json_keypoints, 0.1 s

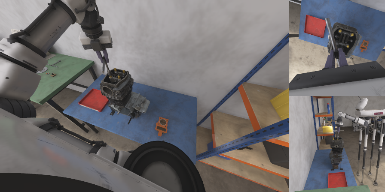R 581 368 549, 15 10 -98, 51 -86 -1, 13. Base. Head 21 50. Camera 242 28 795, 60 23 -77, 36 -93 0
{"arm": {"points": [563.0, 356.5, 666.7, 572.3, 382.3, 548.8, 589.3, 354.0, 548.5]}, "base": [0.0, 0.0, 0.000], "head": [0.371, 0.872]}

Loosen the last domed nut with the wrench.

{"arm": {"points": [561.1, 355.7, 665.7, 573.8, 376.0, 547.7, 584.1, 358.8, 547.6]}, "base": [0.0, 0.1, 0.000], "head": [0.373, 0.871]}
